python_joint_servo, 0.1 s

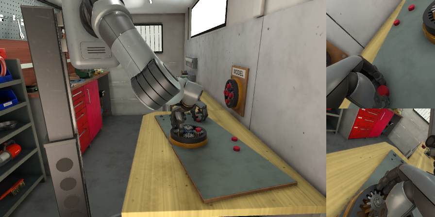R joints 11 53 -49 120 62 -52 -37, 379 -96 922, -1 0 -100, 9 100 0, 47, tips 16 14 124, 26 76 124, 6 79 125, -14 43 57. L joints 58 38 -96 78 53 -17 26, 596 54 880, 0 0 -100, -65 76 0, 21, tips 16 -27 124, 25 -65 125, 6 -65 125, -13 -41 67. Torso joints 843. Base. Camera -19 -846 1278, 38 88 -29, 92 -40 -2
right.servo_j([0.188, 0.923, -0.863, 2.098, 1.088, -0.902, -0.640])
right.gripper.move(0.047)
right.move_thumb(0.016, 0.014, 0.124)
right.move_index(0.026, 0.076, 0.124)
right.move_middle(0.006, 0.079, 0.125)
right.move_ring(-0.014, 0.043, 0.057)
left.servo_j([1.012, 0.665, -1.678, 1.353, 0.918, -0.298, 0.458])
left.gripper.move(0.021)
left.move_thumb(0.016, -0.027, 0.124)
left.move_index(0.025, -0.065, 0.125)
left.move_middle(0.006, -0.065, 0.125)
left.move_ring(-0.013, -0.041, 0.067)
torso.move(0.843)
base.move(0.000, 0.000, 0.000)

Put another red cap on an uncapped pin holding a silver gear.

right.servo_j([0.189, 0.922, -0.863, 2.098, 1.087, -0.902, -0.639])
right.gripper.move(0.052)
right.move_thumb(0.016, 0.012, 0.124)
right.move_index(0.027, 0.080, 0.124)
right.move_middle(0.006, 0.080, 0.125)
right.move_ring(-0.014, 0.042, 0.059)
left.servo_j([1.011, 0.664, -1.678, 1.352, 0.918, -0.297, 0.458])
left.gripper.move(0.006)
left.move_thumb(0.017, -0.037, 0.121)
left.move_index(0.025, -0.061, 0.123)
left.move_middle(0.006, -0.061, 0.123)
left.move_ring(-0.013, -0.041, 0.065)
